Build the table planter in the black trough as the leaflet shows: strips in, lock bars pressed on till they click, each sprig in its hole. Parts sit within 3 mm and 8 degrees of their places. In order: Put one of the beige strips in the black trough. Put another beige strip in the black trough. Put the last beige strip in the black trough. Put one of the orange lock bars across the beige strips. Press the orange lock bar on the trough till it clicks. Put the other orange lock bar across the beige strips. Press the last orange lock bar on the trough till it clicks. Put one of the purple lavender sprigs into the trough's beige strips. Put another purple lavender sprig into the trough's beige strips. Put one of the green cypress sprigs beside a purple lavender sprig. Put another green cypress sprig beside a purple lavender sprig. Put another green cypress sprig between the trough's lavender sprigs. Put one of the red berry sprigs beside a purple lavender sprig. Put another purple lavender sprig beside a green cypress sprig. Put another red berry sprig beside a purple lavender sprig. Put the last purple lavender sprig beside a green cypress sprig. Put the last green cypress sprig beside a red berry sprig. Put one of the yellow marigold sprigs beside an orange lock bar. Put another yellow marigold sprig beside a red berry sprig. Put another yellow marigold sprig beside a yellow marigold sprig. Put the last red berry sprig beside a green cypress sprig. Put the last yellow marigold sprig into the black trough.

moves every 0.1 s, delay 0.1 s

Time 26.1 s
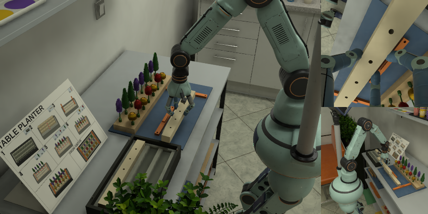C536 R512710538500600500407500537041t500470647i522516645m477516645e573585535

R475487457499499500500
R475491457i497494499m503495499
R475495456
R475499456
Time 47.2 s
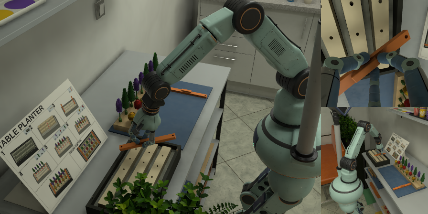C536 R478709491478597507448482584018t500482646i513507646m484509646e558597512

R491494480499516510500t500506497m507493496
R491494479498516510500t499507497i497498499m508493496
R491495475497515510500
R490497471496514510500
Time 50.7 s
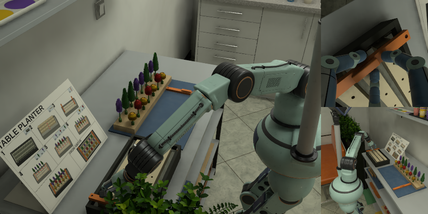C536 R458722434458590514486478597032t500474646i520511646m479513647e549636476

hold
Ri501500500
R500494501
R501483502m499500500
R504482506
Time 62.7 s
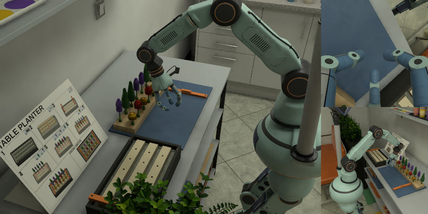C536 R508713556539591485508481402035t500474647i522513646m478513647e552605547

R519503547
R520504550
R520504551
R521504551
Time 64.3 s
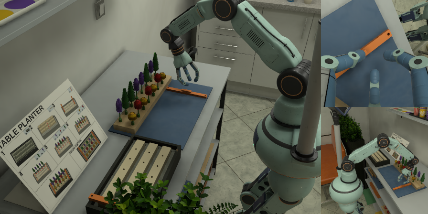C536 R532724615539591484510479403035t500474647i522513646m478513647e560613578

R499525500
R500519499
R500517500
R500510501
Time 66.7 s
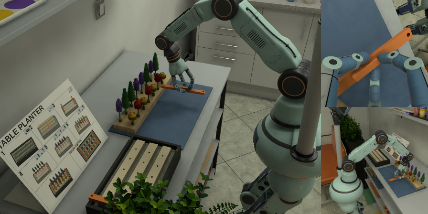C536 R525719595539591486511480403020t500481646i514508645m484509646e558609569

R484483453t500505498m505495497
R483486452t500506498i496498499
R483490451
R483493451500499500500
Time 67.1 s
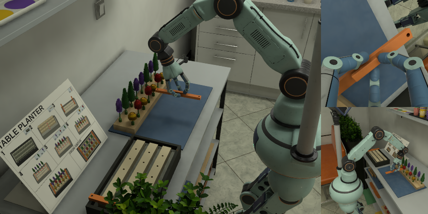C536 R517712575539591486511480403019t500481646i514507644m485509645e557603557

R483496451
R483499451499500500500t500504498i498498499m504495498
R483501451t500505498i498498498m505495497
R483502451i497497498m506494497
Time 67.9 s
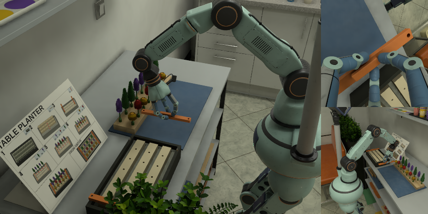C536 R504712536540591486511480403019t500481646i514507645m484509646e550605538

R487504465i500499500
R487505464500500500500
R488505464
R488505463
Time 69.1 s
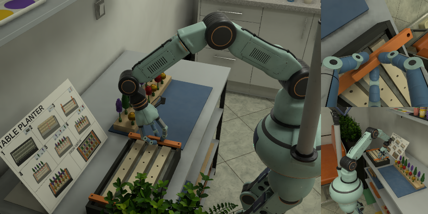C536 R493716503540591486511480403020t500481646i514507645m484509646e542615522

R496506501501499505500
R497508501
R499508501
R500508500500500501500
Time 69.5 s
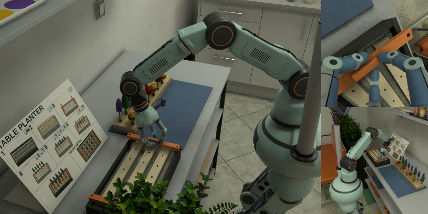C536 R491719504536592488513482403019t500481646i514507645m484509646e542615522

R500507500
R500504500
hold
Rt500504499i499500500m503495498
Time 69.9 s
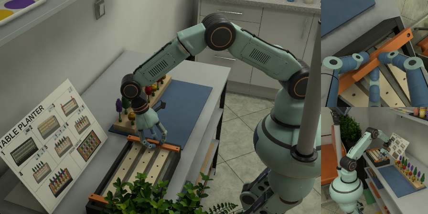C536 R491722504536593488513482403020t500481646i514507645m484509646e542616522

hold
Rt500503499m502496499
Rt500501500m501499500
Rt500499500i501500500m499501500
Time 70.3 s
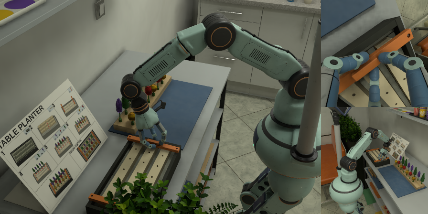C536 R491722504536593488513482403020t500481646i514508645m484509646e542616522

Rt500497500i503501500m497502500
Rt500495499i505502500m496502499
hold
Rt500497500i504503501m497501500
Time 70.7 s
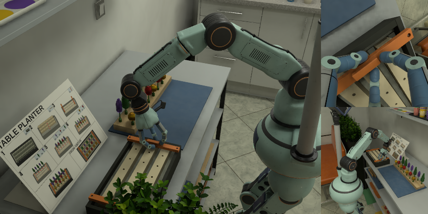C536 R491722504535593488513482403027t500477646i517509645m481511646e542615522

Rt500498501i503503501m497501501
Ri503503501m498501501
hold
R500499500
R500490502
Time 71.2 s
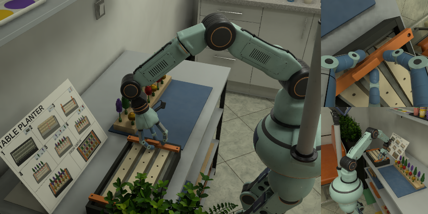C536 R491722504535593488513482403034t500474647i521512646m478512646e542615522

R501482505
R502487511
R503498516
R502506512
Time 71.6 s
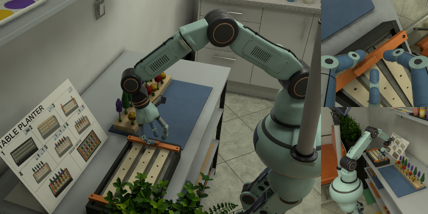C536 R492717506535593488513482403034t500474647i522513646m478512646e544612523

R501510506
R501513502
R502515502m500491500
R503513502m498490501
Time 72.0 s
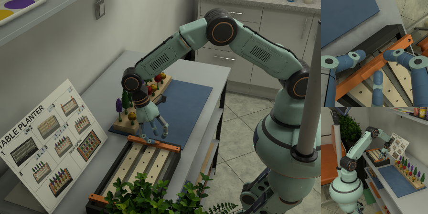C536 R491718509534593487513481403037t500474647i522513646m480521645e543613525

Rm497488502
Rm496486503
Rm495485503
Rm495484504
Rm494483504
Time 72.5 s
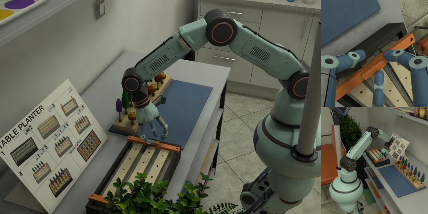C536 R491719508533593486513480403037t500474647i522513646m481521644e543613525

R505509503m494482503
R505501503m493481503
R504493501m493481502
R501494492m495481500
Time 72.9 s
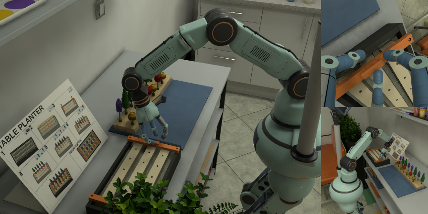C536 R492718508534593485513480403037t500474647i522513646m478519648e544612525

R498498484m498482498
R498505487m501487497
R499510494m502497498
R500514499m500503499
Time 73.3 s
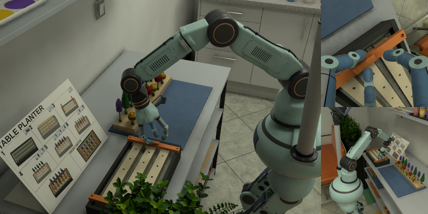C536 R492716504535593487513481403036t500474647i522513646m473502648e544613522

R501516501m499505499
R502514501t500512500i491495501m504509502
Rm499511504
Rt500501500i500500499
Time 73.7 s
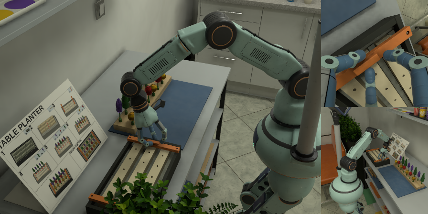C536 R490720503534593487514482403031t500475647i522513646m480502642e542615522

Rt500499497i500499497m499506503
Rt500499497i499499497m501504503
Rt500505497i494496497m505502502
Rt500505499i494497498
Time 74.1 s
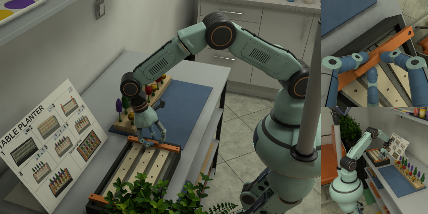C536 R490721504534593487513482403021t500480645i517509645m485505640e542615522

hold
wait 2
R504502499
R504498499t500500499i501500500m498503503
R504495499t500494501i507504502m493506504
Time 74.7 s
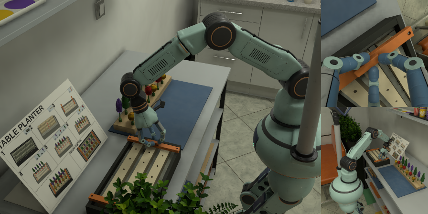C536 R490720504535593488513482403015t500483645i513507644m487506642e542615522

R502493499t500490502i512507503m490507504
R500495500t500490502
R500498500t500494501
R500500500
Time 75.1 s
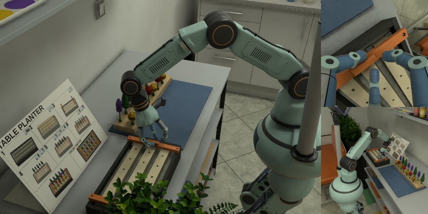C536 R491718503535593488513482403034t500474646i521512646m478513646e543614522

Rm499501500
R500501500
R500503500
R500509500
R500513500
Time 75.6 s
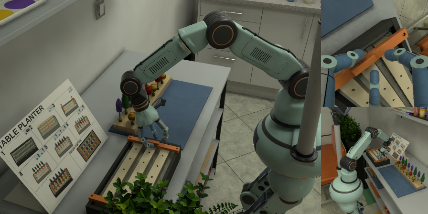C536 R491719503535593488513482403039t500472647i524514646m476514646e543614522

R500509500
hold
Rt500506500i496497500m504497500
Rt500512500i490494500m509494500
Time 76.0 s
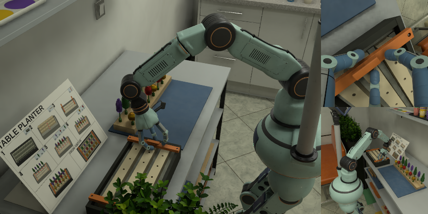C536 R491722503535593488513482403039t500473646i524514646m477514646e542616522

Rt500512500m509494500
Rt500501500i498499500m502498500
Rt500502498i496498498m503498498
Rt500504497i495497497m504497497
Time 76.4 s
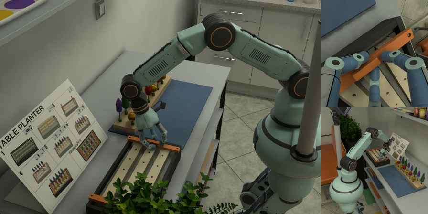C536 R491722504536593488513482403024t500480647i518510647m483510647e542616522

Rt500504498i497498498m503498498
Rt500505498i496497498m504498498
Ri497498499
Rm503497499
Ri498499500
hold
R500499500
R500498500
hold
R500498500t500506498i499499499m505495497
Ri498498499
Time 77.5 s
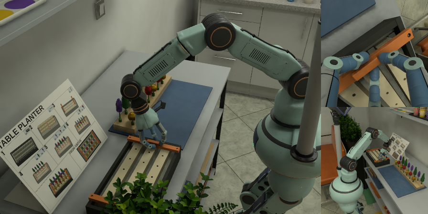C536 R491722504536593488513482403020t500481646i514508645m484509646e542616522

Rt500507497m507494496
Rt500505498m505496497
Rt500502499i499500500m502499499
Rt500499500i501501500m499501500
Rt500497500i503502500m497502500
Rt500495500i505503500m495502500
Rt500494500i506503501m495503500
Ri505503501
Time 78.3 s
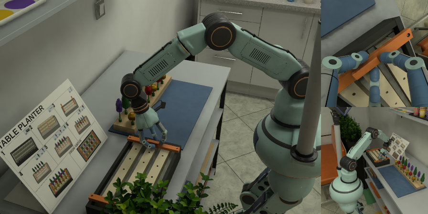C536 R491721504535593488513482403025t500478646i516510645m481511646e542615522

Ri504502501
hold
hold
R500483500500501500500t500501500i499500500
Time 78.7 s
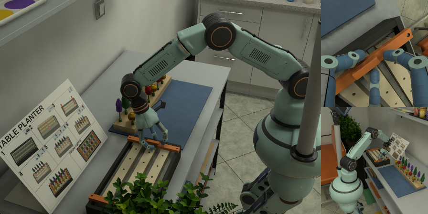C536 R491721504535593488513482403035t500474647i522512646m478513646e542615522

R498468502501503500500t500504499i495497499m504497499
R495468507502508502500t500501500i500501500m499500500
R492478512504514503500i501501500m500500501
R490483514505517504500
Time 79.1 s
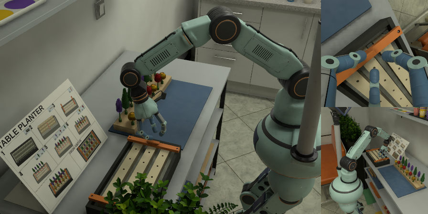C536 R490710506532594487505484401031t500476646i520512646m479512646e545610523

R489484514505517504500
R489485514505517504500
R488484514505517504500
R489484514505517504500
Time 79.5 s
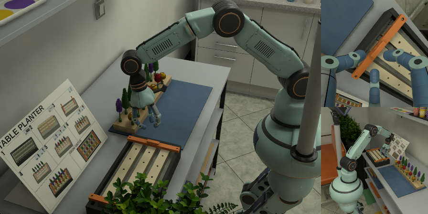C536 R485703512523596487480491402034t500475646i522513646m478513647e549606526

R489484514505517504500
R489486514505517504500
R488488514505517504500
R487490515504517505500
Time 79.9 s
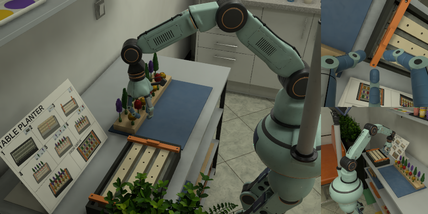C536 R479697518514598489456497410034t500475646i522513646m478513647e551603528

R487493517503517505500
R487496518502517505500
R486498517501518505500
R485499518501518505500
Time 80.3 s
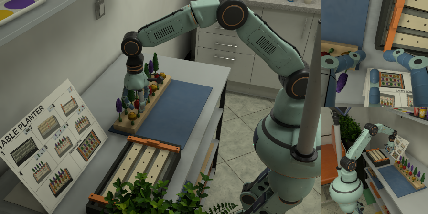C536 R474694524506599491437497423034t500475646i522513646m478513647e552601531

R486500518501517505500
R486501518501517505500
R486502518501517505500
R485503518500517505500
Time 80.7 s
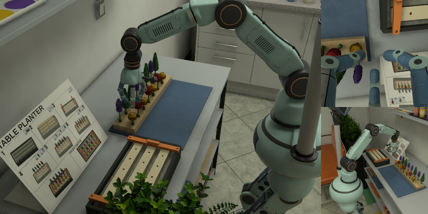C536 R467694532496600492419492442034t500475646i522513646m478513647e552602534

R485503518499518505500
R486504518498518505500
R486505518498517506500
R486506518499517506500
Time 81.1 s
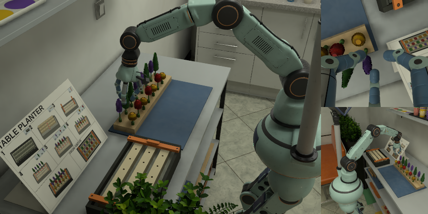C536 R460696541486599492406485469034t500475646i522513646m478513647e551604537

R486506518499517505500
R485505518498517505500
R486504517498516506500
R492503510499510504500
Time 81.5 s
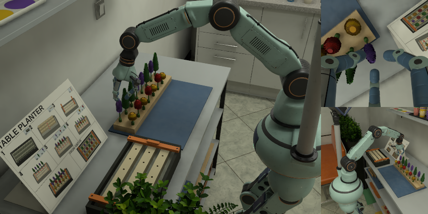C536 R454698548478597495403478492034t500475646i522513646m478513647e549606540

R498501503500504501500
hold
hold
R499519501
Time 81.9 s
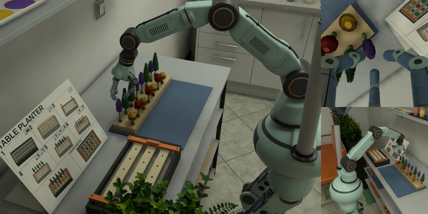C536 R452699551475597496403475501034t500475646i522513646m478513647e549607541

R499536503
R499537502
R500527501500499501500
R501515500
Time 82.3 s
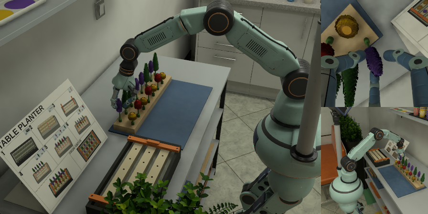C536 R452712552475597496403475501034t500475646i522513646m478513647e545611542

hold
hold
Rt500505500i497498500m505497499
hold
Rt500505500m505497500
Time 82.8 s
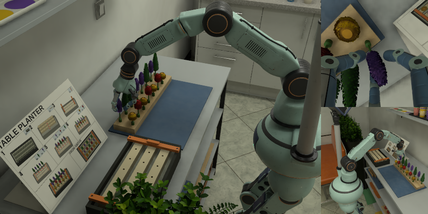C536 R452714552474597496403474500033t500476647i521513646m479512647e545613542

Rt500505500i497498500m504497500
Rt500505500i497498500m504498500
Rt500505500i497498500m504497500
Rt500501499i499499499m502499499
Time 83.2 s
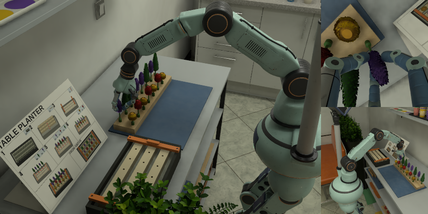C536 R452714552474597496403474500022t500482647i518511646m484509647e545613542

Rt500504498i495497498m506496497
Rt500507496i491495495m510494494
Rt500509496i489494495m511493494
hold
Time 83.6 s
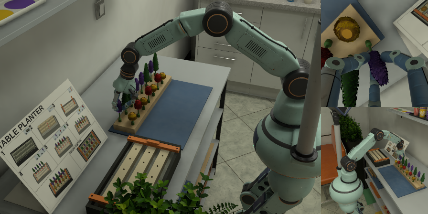C536 R452714552474597496403474500020t500483646i517510646m485509646e545613542

hold
R499487500
R500475497500501500500
R502473485500503500500
